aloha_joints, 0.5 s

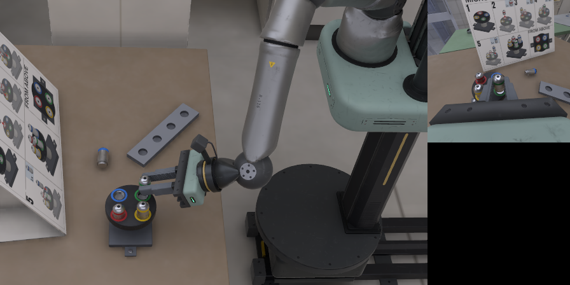R joints -39 56 22 89 -106 68 -44, 581 430 117, 89 -16 -42, -18 -98 0, 23. Torso joints 582. Camera 614 1301 1273, -11 -64 -76, -99 7 9
[-0.676, 0.985, 0.385, 1.548, -1.851, 1.181, -0.773, 0.21, 0.582]

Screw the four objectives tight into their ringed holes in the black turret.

[-0.675, 1.015, 0.379, 1.537, -1.870, 1.180, -0.753, 0.12, 0.582]
